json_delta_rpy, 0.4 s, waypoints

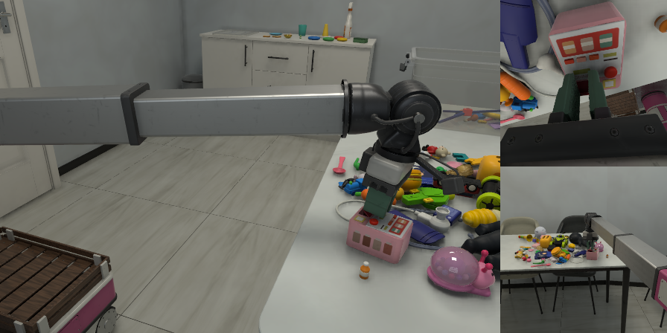R 206 -1084 75, 3 12 -99, -96 28 0, 15. Camera -432 -1070 423, 85 31 -42, 35 -94 2

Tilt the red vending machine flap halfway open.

{"arm": {"position": {"x": -1.2, "y": -1.1, "z": -0.1}, "rotation": {"roll": 3.0, "pitch": -0.8, "yaw": -0.1}, "grip": 0.32}}
